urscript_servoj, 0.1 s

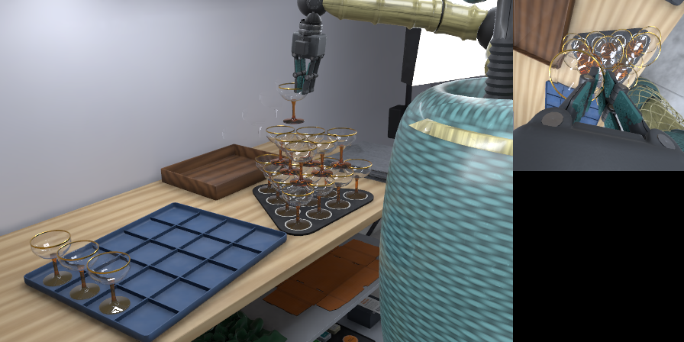R joints 133 59 65 102 -71 -92 -60, 710 -373 354, 12 1 -99, -98 -15 -12, 11. Torso joints 565. Camera -215 770 631, 66 -67 -34, -72 -69 -3
servoj([2.3234, 1.0344, 1.1294, 1.7815, -1.2374, -1.6097, -1.0406])
rq_move(229)
set_torso([0.565])

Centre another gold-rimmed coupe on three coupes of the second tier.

servoj([2.3198, 1.0381, 1.1247, 1.7866, -1.2430, -1.6010, -1.0401])
rq_move(255)
